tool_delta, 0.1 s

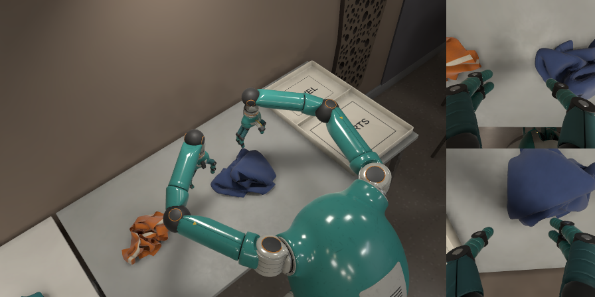R 22 1403 1212, 0 100 0, -81 0 -58, 94, tips 0 -55 146, 12 56 147, -12 56 147. L -187 1416 1022, 0 100 -1, 82 0 57, 88, tips 0 52 146, 12 -54 147, -12 -54 147. Base. Camera 2367, -6 77 63, 100 7 0

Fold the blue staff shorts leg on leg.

R484494507500500500493t500504500i500496500m500496500 L520528511500501500492t500493500i500509500m500509500 B500500500
